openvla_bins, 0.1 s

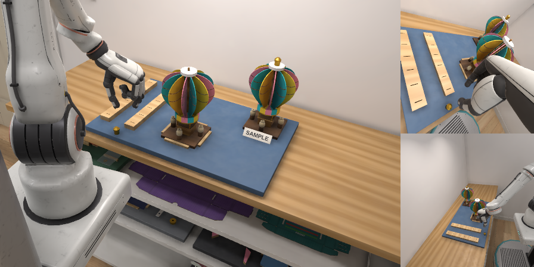R -243 -100 1168, -11 82 56, 97 -3 24, 21, tips 21 37 176, 22 97 178, 9 62 106, -14 57 94, -30 55 85. Base. Camera 1613, 5 -81 -59

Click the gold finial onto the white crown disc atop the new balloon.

122 135 131 128 141 132 40 128 128 128 128 128 128 128 128 128 128 128 128 128 128 128 128 128 128
